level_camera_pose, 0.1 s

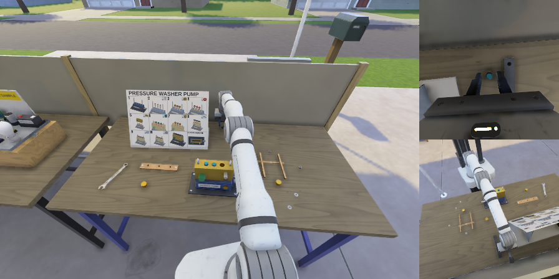R 89 668 881, 2 98 20, 100 0 -7, 34. Base. Camera 703, 0 67 74, 100 0 0
R522667470502598520600500493034 B500500500

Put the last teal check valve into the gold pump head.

hold
